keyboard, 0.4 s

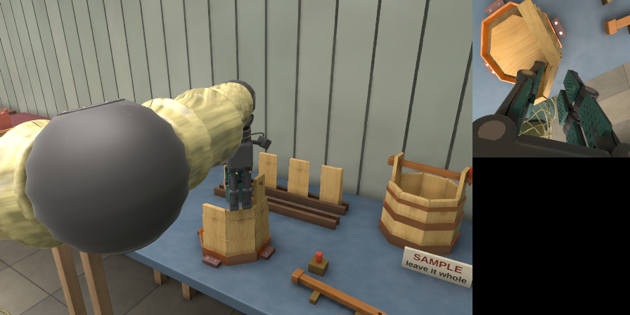R -6 384 707, 0 100 0, 20 0 -98, 29. Camera 563, -1 37 93, 100 3 0

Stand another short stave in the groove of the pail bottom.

> d9 r70 w7 q2 l1
